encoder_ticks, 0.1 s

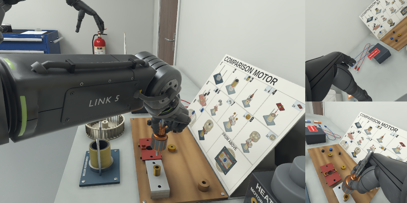R joints 101 47 -106 88 114 -42 11, 587 -137 1009, -18 34 -92, 88 48 0, 12, tips 14 25 104, 19 49 105, 4 50 105, -8 34 48, -18 35 43. L joints 43 115 -20 118 107 -67 18, 384 420 1169, 0 0 -100, -100 0 0, 81, tips 13 10 103, 18 -89 104, 3 -90 105, -11 -90 102, -24 -88 86. Torso joints 704. Base. Camera 487 -562 1266, 16 90 -40, 99 -16 4
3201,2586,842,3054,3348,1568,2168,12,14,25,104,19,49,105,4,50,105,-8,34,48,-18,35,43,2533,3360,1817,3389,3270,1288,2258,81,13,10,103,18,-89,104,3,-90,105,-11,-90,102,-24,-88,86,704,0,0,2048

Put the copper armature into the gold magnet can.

3272,2630,801,3222,3263,1598,2328,0,16,47,95,17,38,100,4,40,100,-9,35,47,-18,34,44,2534,3361,1816,3389,3270,1288,2258,81,13,10,103,18,-89,104,3,-90,105,-11,-90,102,-24,-88,86,704,0,0,2048
